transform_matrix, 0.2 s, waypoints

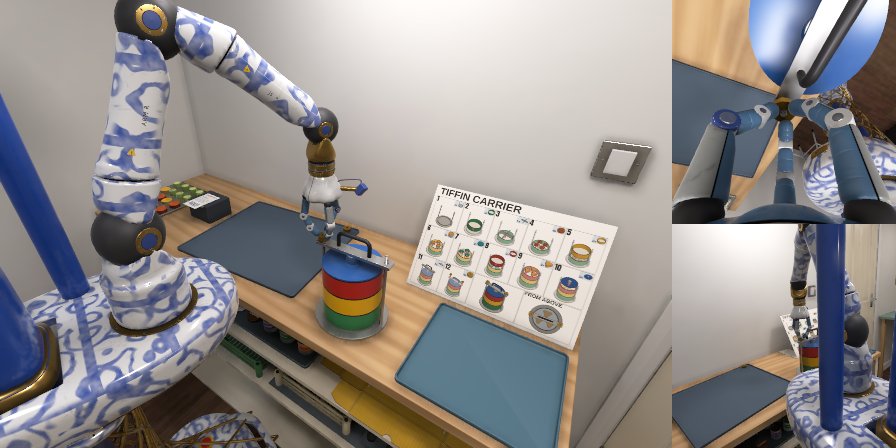R 442 -51 227, 1 0 -100, -98 -21 -1, 15, tips 0 -15 146, 16 5 147, -12 9 147. Base. Camera 23 -621 648, 54 68 -50, 78 -63 0
matrix: 0.208 -0.978 0.006 0.442 -0.978 -0.208 -0.001 -0.051 0.002 -0.005 -1.000 0.227; gripper: 0.015; thumb: 0.000 -0.015 0.146; index: 0.016 0.005 0.147; middle: -0.012 0.009 0.147
base: 0.000 0.000 0.000

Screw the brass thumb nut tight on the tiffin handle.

matrix: -0.096 -0.995 0.005 0.444 -0.995 0.096 -0.002 -0.049 0.002 -0.006 -1.000 0.223; gripper: 0.000; index: 0.011 0.007 0.147; middle: -0.013 -0.003 0.145
